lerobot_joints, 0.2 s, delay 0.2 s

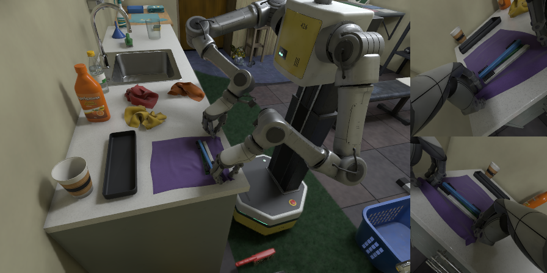R joints 82 16 -99 116 34 -88 118, 494 139 947, 3 0 -100, 99 16 3, 0, tips 19 51 130, 28 58 137, 6 52 133, -11 55 132. L joints 2 31 -6 132 24 -88 19, 512 340 930, 2 0 -100, -99 12 -1, 24, tips 16 -35 132, 24 -74 134, 6 -75 134, -11 -76 131. Torso joints 792. Base. Camera 727 755 1505, -23 -72 -66, -96 28 3
{"right_j1.pos": 81.9, "right_j2.pos": 15.9, "right_j3.pos": -99.3, "right_j4.pos": 115.9, "right_j5.pos": 34.2, "right_j6.pos": -87.6, "right_j7.pos": 118.2, "right_grip.pos": 0, "right_thumb_x.pos": 19.0, "right_thumb_y.pos": 51.0, "right_thumb_z.pos": 129.8, "right_index_x.pos": 27.6, "right_index_y.pos": 58.1, "right_index_z.pos": 136.7, "right_middle_x.pos": 6.1, "right_middle_y.pos": 51.9, "right_middle_z.pos": 133.5, "right_ring_x.pos": -11.1, "right_ring_y.pos": 55.3, "right_ring_z.pos": 131.7, "left_j1.pos": 2.3, "left_j2.pos": 31.2, "left_j3.pos": -5.7, "left_j4.pos": 131.6, "left_j5.pos": 24.2, "left_j6.pos": -88.4, "left_j7.pos": 19.0, "left_grip.pos": 23, "left_thumb_x.pos": 16.2, "left_thumb_y.pos": -35.0, "left_thumb_z.pos": 131.6, "left_index_x.pos": 24.4, "left_index_y.pos": -74.2, "left_index_z.pos": 134.1, "left_middle_x.pos": 6.5, "left_middle_y.pos": -75.5, "left_middle_z.pos": 134.2, "left_ring_x.pos": -11.0, "left_ring_y.pos": -76.4, "left_ring_z.pos": 131.3, "t1.pos": 791.5, "forward.pos": 0.0, "left.pos": 0.0, "turn_left.pos": 0.0}

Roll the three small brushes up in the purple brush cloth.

{"right_j1.pos": 81.9, "right_j2.pos": 15.9, "right_j3.pos": -99.3, "right_j4.pos": 115.8, "right_j5.pos": 34.2, "right_j6.pos": -87.5, "right_j7.pos": 118.1, "right_grip.pos": 0, "right_thumb_x.pos": 17.6, "right_thumb_y.pos": 45.0, "right_thumb_z.pos": 131.9, "right_index_x.pos": 27.1, "right_index_y.pos": 57.3, "right_index_z.pos": 136.6, "right_middle_x.pos": 6.2, "right_middle_y.pos": 55.1, "right_middle_z.pos": 134.7, "right_ring_x.pos": -11.1, "right_ring_y.pos": 55.3, "right_ring_z.pos": 131.7, "left_j1.pos": 2.0, "left_j2.pos": 31.0, "left_j3.pos": -5.7, "left_j4.pos": 131.5, "left_j5.pos": 24.0, "left_j6.pos": -88.0, "left_j7.pos": 18.9, "left_grip.pos": 0, "left_thumb_x.pos": 16.3, "left_thumb_y.pos": -47.6, "left_thumb_z.pos": 129.3, "left_index_x.pos": 23.6, "left_index_y.pos": -63.0, "left_index_z.pos": 132.9, "left_middle_x.pos": 6.5, "left_middle_y.pos": -66.6, "left_middle_z.pos": 133.5, "left_ring_x.pos": -11.0, "left_ring_y.pos": -67.8, "left_ring_z.pos": 131.3, "t1.pos": 791.5, "forward.pos": 0.0, "left.pos": 0.0, "turn_left.pos": 0.0}
